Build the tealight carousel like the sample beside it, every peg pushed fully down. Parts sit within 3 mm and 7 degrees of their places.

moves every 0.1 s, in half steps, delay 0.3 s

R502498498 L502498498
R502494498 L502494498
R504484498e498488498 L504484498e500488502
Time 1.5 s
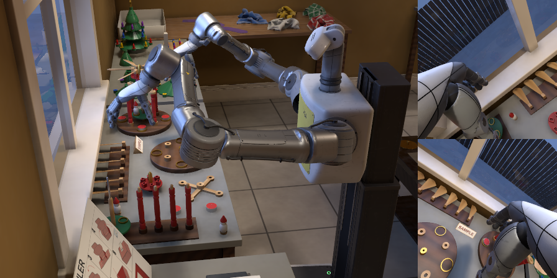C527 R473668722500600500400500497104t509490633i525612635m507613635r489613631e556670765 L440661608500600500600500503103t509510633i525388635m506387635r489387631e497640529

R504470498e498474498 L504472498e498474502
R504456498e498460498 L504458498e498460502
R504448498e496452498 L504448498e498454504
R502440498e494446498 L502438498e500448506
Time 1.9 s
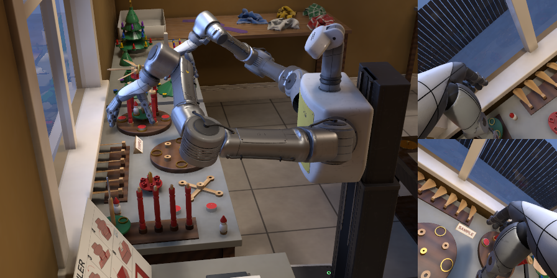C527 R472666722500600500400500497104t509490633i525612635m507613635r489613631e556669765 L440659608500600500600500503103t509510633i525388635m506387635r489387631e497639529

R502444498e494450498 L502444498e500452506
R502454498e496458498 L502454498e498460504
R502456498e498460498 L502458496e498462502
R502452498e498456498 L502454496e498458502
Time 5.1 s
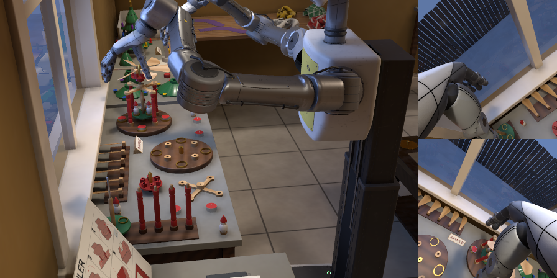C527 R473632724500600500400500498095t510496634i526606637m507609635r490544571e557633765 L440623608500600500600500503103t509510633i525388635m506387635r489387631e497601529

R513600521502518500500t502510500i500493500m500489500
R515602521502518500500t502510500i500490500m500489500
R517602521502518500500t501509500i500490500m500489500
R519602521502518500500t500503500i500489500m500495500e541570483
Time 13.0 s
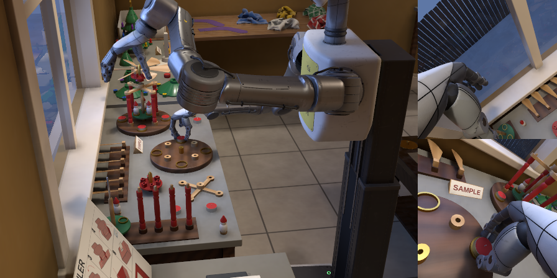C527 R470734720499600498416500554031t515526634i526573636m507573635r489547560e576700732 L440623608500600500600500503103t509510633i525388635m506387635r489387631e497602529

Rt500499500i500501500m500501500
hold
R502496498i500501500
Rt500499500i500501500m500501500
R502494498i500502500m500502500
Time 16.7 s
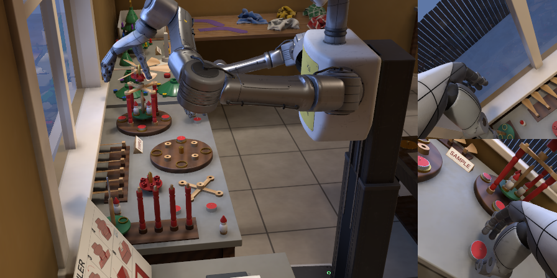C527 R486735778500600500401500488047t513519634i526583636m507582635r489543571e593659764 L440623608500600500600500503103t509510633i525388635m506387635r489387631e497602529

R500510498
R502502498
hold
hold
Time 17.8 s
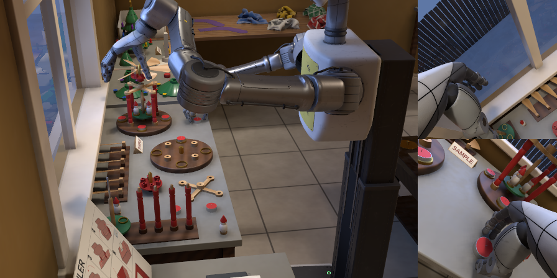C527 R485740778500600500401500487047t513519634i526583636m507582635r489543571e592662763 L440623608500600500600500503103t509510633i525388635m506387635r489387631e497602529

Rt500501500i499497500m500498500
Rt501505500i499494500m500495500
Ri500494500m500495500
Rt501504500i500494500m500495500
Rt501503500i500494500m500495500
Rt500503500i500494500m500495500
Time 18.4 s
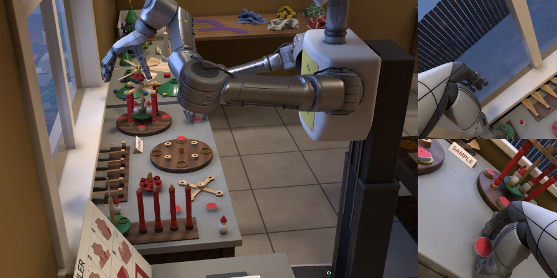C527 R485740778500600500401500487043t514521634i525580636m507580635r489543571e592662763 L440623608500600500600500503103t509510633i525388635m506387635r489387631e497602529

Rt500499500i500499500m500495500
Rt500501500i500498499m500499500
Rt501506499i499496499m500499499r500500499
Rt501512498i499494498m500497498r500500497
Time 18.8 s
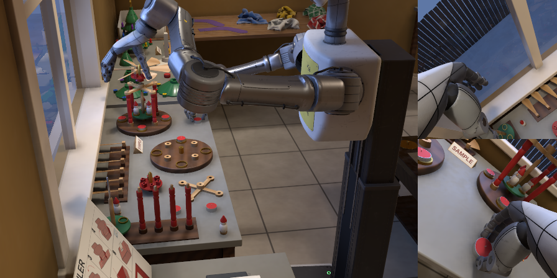C527 R485740778500600500401500487033t514524634i526573636m507574635r489543571e592662763 L440623608500600500600500503103t509510633i525388635m506387635r489387631e497602529

R502496498t501510498i500495499m500497499
R502486494t501509499r500500497
R503476488500498500500t501509498i499495499r500500497
R508470465500492500500t501509499i499494499m500496499r500500497
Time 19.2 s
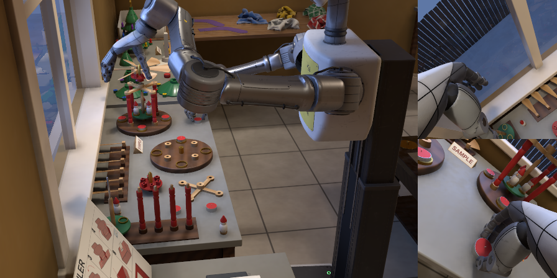C527 R485740778500600500401500487032t514524634i525572636m507573635r489544570e592662763 L440623608500600500600500503103t509510633i525388635m506387635r489387631e497602529

R510468437500486500500t501509499r500500497
R512470411500480500500t501509499r500501497
R513474395500474500500t501511498r500501497
R516482387500472500500t501512497i499493498m499496498
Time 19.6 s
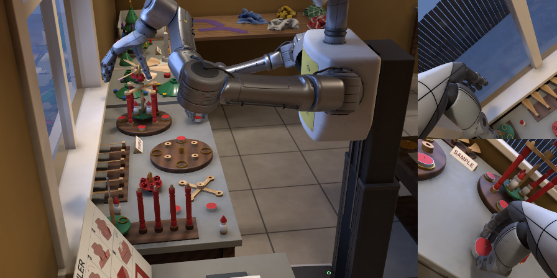C527 R486736775500600500401500485031t514525634i526573636m507573635r489544566e593659764 L440623608500600500600500503103t509510633i525388635m506387635r489387631e497602529

R516484385498470500500t501512497r500501498
R516486385498470500500t501512497
R514486385498470500500t501512497m500496499r500501499
R516490383498470500500t501512497r499501499
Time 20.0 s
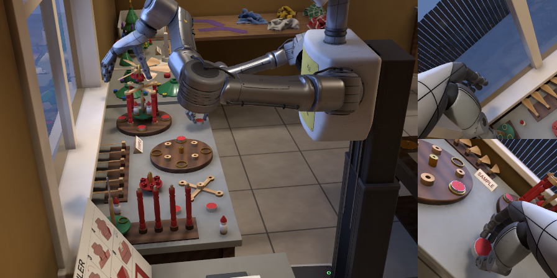C527 R488731755500600501405500469031t514525634i526572636m507572635r489545562e596657765 L440623608500600500600500503103t509510633i525388635m506387635r489387631e497602529

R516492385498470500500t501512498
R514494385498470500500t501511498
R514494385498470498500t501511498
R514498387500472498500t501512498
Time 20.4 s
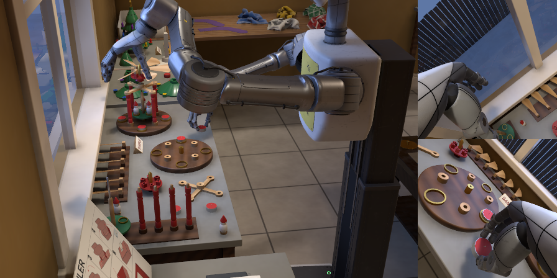C527 R491729732500600501414500450031t514525634i526572636m506572635r489546561e596658764 L440623608500600500600500503103t509510633i525388635m506387635r489387631e497602529

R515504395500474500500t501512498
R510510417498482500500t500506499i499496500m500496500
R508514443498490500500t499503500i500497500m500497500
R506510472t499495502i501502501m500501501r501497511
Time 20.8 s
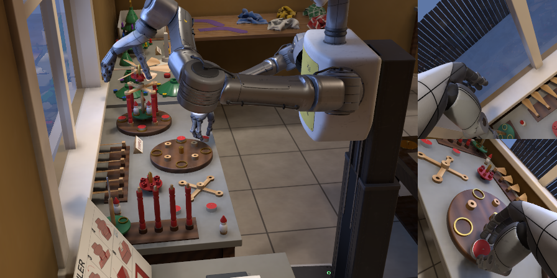C527 R494729709500600501426501433021t516531633i525567634m506569634r488546560e590663763 L440623608500600500600500503103t509510633i525388635m506387635r489387631e497602529

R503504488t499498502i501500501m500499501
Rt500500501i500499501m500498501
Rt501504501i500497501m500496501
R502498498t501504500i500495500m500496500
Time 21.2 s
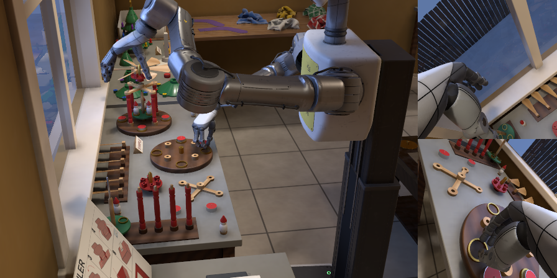C527 R496731697500600500432500427013t516536633i525564634m506566634r489545563e587670759 L440623608500600500600500503103t509510633i525388635m506387635r489387631e497602529

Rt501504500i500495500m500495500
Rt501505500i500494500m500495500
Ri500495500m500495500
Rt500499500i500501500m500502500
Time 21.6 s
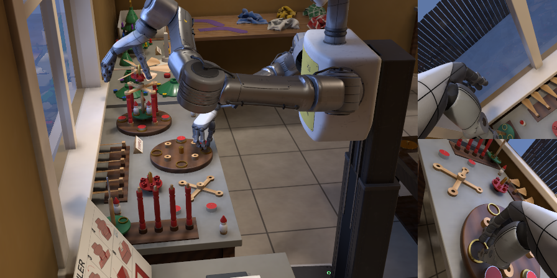C527 R496731696500600500432500427009t516537634i526562636m506563635r489543571e587670759 L440623608500600500600500503103t509510633i525388635m506387635r489387631e497602529

R502488502500494500500t499494500i500509500m500507500
R501476508500486500500t499491500i500512500m500511500
R498474522500478500500t498490500i500513500m500511500
R497482538500472500500t498489500i500512500m500511500
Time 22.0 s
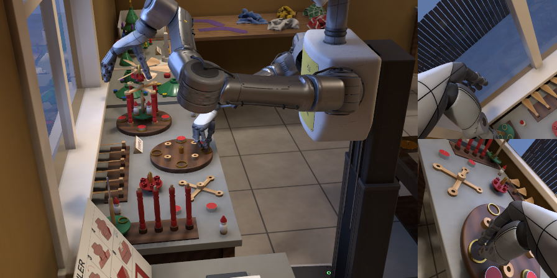C527 R496731696500600500432500427000t517541634i526557636m506558635r489543571e587670759 L440623608500600500600500503103t509510633i525388635m506387635r489387631e497602529

R495490546500468500500t498489500i500511500m500511500
R495498546500468500500t498490500i500510500m500510500
R495504538500474500500
R496508528500480500500
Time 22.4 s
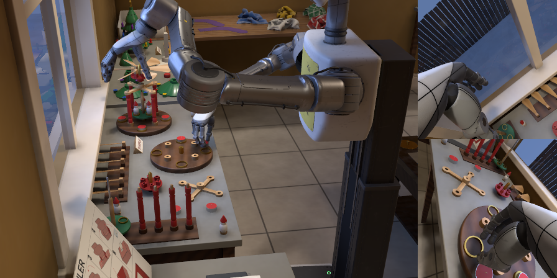C527 R495728701500600500443500418026t515530634i526572636m506572635r489543571e583660764 L440623608500600500600500503103t509510633i525388635m506387635r489387631e497602529

R499504516
hold
R502498500
hold
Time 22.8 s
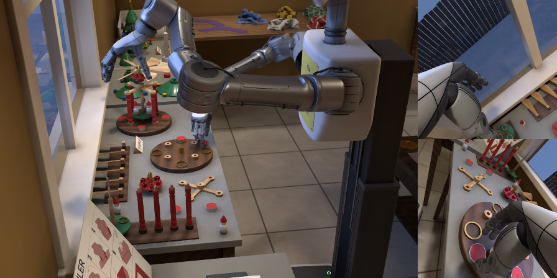C527 R494729709500600500459500409046t514520634i526582636m506582635r489543571e579653766 L440623608500600500600500503103t509510633i525388635m506387635r489387631e497602529

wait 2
R504510498500498500500
R506520496
R506524496
R504520498
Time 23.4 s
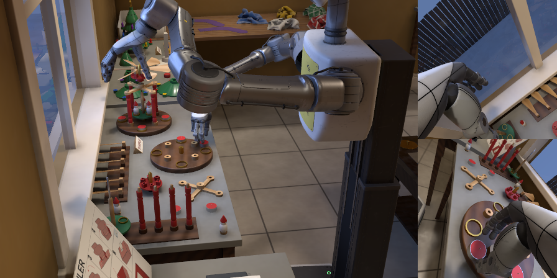C527 R493729710500600500461500408046t513520634i526582636m506582635r489543571e578653766 L440623608500600500600500503103t509510633i525388635m506387635r489387631e497602529

R502512498
hold
hold
hold
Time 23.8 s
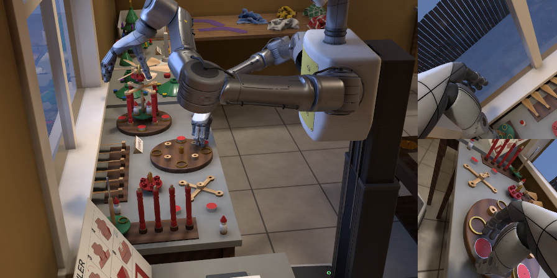C527 R494734710500600500462500408046t513520634i526582636m506582635r489543571e579656765 L440623608500600500600500503103t509510633i525388635m506387635r489387631e497602529

Rt501505500i500496500m500496500
Rt501507500i500495500m500495500
Ri500495500m500495500
Rt501505500i500494500m500495500
Rt501505500i500494500m500495500
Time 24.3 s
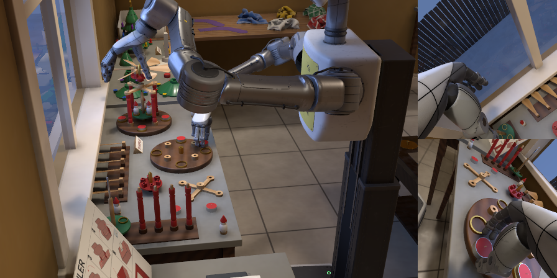C527 R494734709500600500462500408042t514522634i526581636m506580635r489543571e578657765 L440623608500600500600500503103t509510633i525388635m506387635r489387631e497602529

Rt500500499i500494500m501500500
Rt500503499i500498499m500499499
Rt501508498i499497499m500497499r500500499
Rt501513498i499496499m500494499r500500497
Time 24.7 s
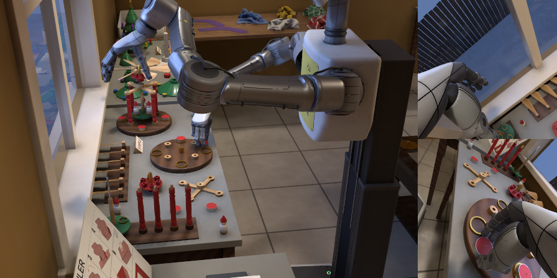C527 R494734709500600500461500408033t515526635i526575636m506575636r489543571e578657765 L440623608500600500600500503103t509510633i525388635m506387635r489387631e497602529

Rt501510498i499496499m500496499
R502494498t501509498r500500497
R502486498500502500500t501509498r500500497
R502478494500506500500t501509498r500500497
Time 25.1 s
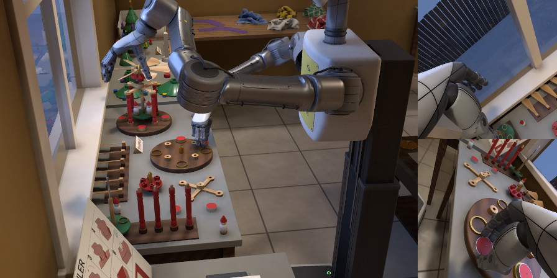C527 R494734710500600500461500408031t515527634i526575636m507575636r489543569e578657765 L440623608500600500600500503103t509510633i525388635m506387635r489387631e497602529

R503472488500512500500
R504476478502520500500t501509498m500495498r500501497
R507484463502528500500
R507494453500532500500t501510498i500495499r500501497
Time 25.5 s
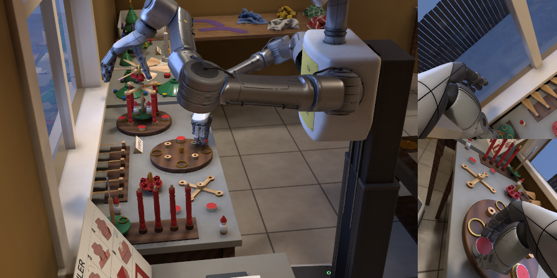C527 R494732709500600500459500409032t515527634i526575635m507575635r489543565e579655765 L440623608500600500600500503103t509510633i525388635m506387635r489387631e497602529

R507502451498530502500t501511498r500501498
R507508457498526502500t501512498i499494499m500494499
R506510468500520502500t501512498r500501499
R505508480500512502500t501512497r500501499
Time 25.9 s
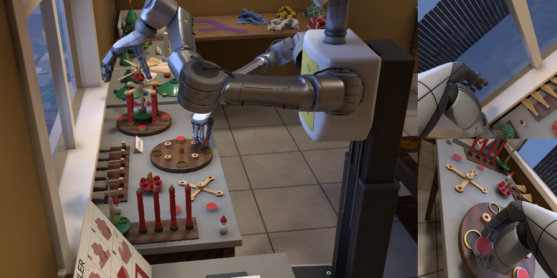C527 R495729702501600500442501419031t515527634i526575635m507575635r489545562e582657765 L440623608500600500600500503103t509510633i525388635m506387635r489387631e497602529

Rt501512497
R504500496t501512497
Rt501511498
Rt501511498
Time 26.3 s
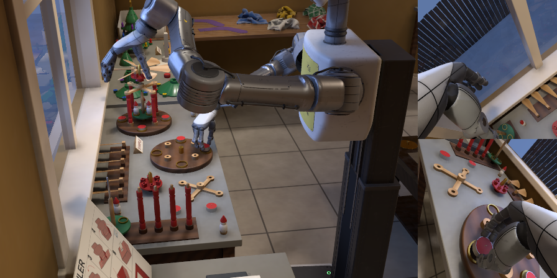C527 R495731696499600500432499426031t515528634i526575635m507575636r489546561e586667761 L440623608500600500600500503103t509510633i525388635m506387635r489387631e497602529

Rt501511498
Rt501512497
R502500500t501512497
R502500502502500498500t501512497
R504500504t501512497
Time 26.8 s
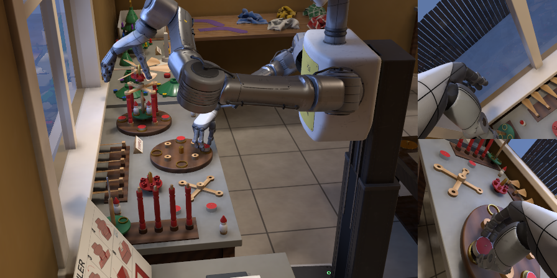C527 R496731696499600500433499426031t515527634i526575635m507575636r489546561e586668760 L440623608500600500600500503103t509510633i525388635m506387635r489387631e497602529

R502500502t501512497
Rt501512497
R502498500t501512498
Rt501512498
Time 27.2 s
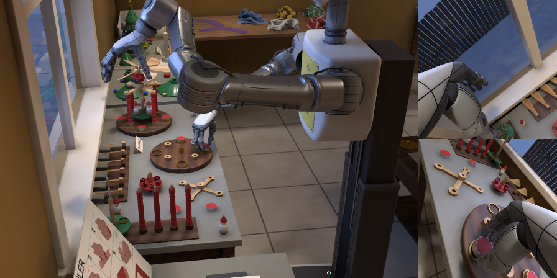C527 R496732697500600500433500426031t515527634i526575635m507575636r489546561e586667761 L440623608500600500600500503103t509510633i525388635m506387635r489387631e497602529

Rt501512498
Rt501512497
Rt501512497
Rt501512497
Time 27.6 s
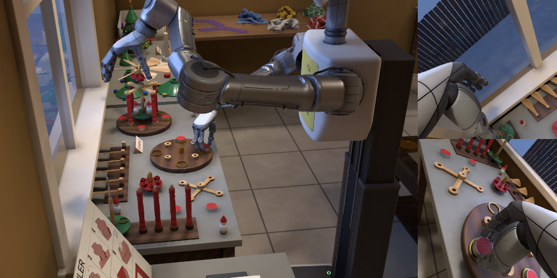C527 R496732697500600500433500426031t515527634i526575635m507575636r489546561e586667761 L440623608500600500600500503103t509510633i525388635m506387635r489387631e497602529

R502500496t501512497
R502504496t501512497
R502508498t501512497
R502508500t501512497m499494498
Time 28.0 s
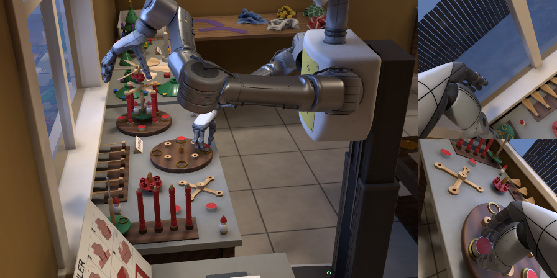C527 R496732697500600500433500426031t515527634i526575635m507575636r489546561e586667761 L440623608500600500600500503103t509510633i525388635m506387635r489387631e497602529

R502506498t501512498
Rt501512498
Rt501512497
Rt501512497i500495499
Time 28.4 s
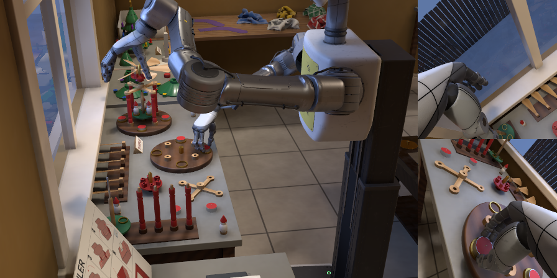C527 R496733697500600500433501426031t515527634i526575635m507575636r489546561e586668760 L440623608500600500600500503103t509510633i525388635m506387635r489387631e497602529

Rt501512497
Rt500512497
Rt500512497
Rt500506499i499497500m500497499
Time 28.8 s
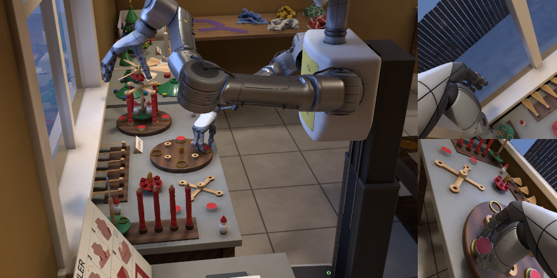C527 R496734697500600501433501426031t515527634i526575635m506575635r489546561e586668760 L440623608500600500600500503103t509510633i525388635m506387635r489387631e497602529

Rt500500501i499500500m500499500
R502496498t500499500i500501500m500501500
hold
Rt500500499i500501500m500502500
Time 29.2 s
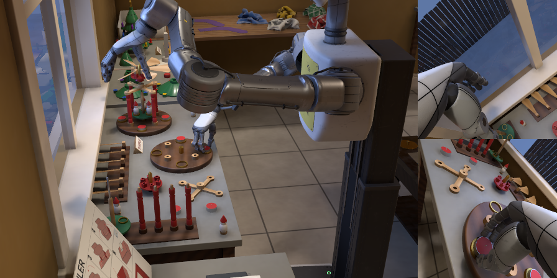C527 R496734697500600500433501426032t515527634i526575636m506575635r489546561e586668760 L440623608500600500600500503103t509510633i525388635m506387635r489387631e497602529

Rt500499500i500501500
R502494500t499495500i500505500m500505500r500500501
R502488500t499493500i500506500m500506500r500498505
R502478494t499495500m501504500r500497507
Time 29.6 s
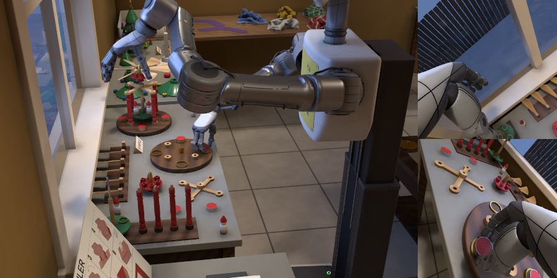C527 R496734697500600500433501426035t514525634i526576636m506577636r489546561e586668760 L440623608500600500600500503103t509510633i525388635m506387635r489387631e497602529

R501468484r500498507
R499466460500494500500r500500505
R495476430500486500500r500500503
R493488404500482500500r500500502
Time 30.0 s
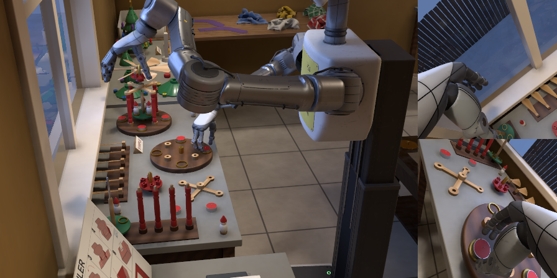C527 R496731696500600500433500426047t513519634i526582636m507582636r489543566e586667761 L440623608500600500600500503103t509510633i525388635m506387635r489387631e497602529

R495494392500478500500
R496498390500476500500r500500501
R497500392500476500500
R499504392500476500500e430552443
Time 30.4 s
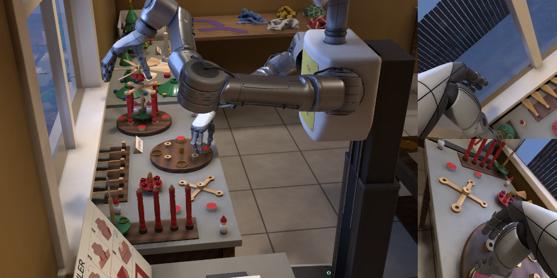C527 R495727681500600501440501420047t513519634i526582636m507582636r489543571e578671758 L440623608500600500600500503103t509510633i525388635m506387635r489387631e497602529

R502506390498476500500e432550439
R504506389498476500500e435546434
R507506391498476500500
R511508393500474500500
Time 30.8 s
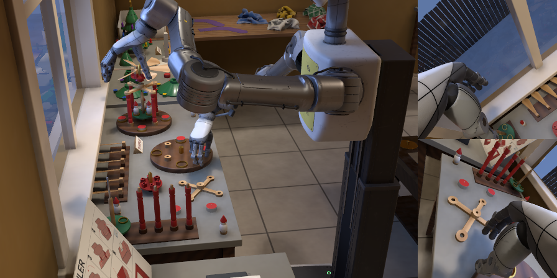C527 R494728659500600501455501411047t513519634i526582636m507582636r489543571e564682748 L440623608500600500600500503103t509510633i525388635m506387635r489387631e497602529

R513510393500474500500
R515508393498476500500
R517508393498476500500
R517510397498476500500
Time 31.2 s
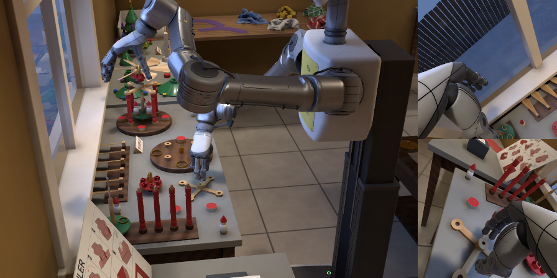C527 R495730637500600501471501404047t513519634i526582636m507582636r489543571e551690734 L440623608500600500600500503103t509510633i525388635m506387635r489387631e497601529

R519510398498478500500
R518510413498482500500
R514512435500490500500
R509508461500496502500
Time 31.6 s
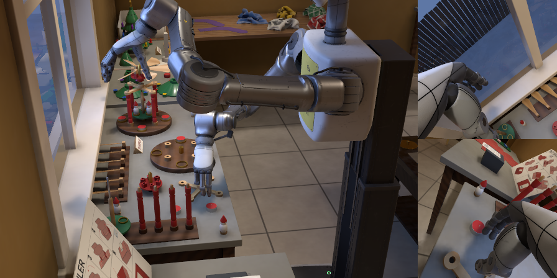C527 R498732616500600501488501401047t513519634i526582636m507582636r489543571e540695719 L440623607500600500600500503103t509510633i525388635m506387635r489387631e497601529

R505504484
R502500498498500500500
hold
hold
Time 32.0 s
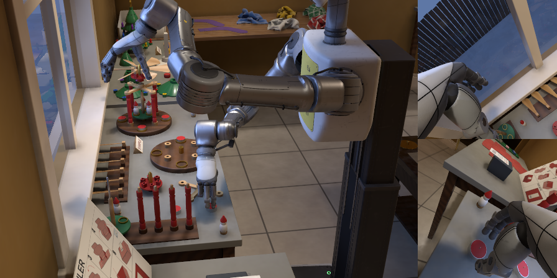C527 R501735604500600501495501400047t513519634i526583636m507582636r489543571e535698707 L440623607500600500600500503103t509510633i525388635m506387635r489387631e497601529

R502498500
hold
R502500500
R502510500e506506496
R504520500e510510495
R504524500e510508495
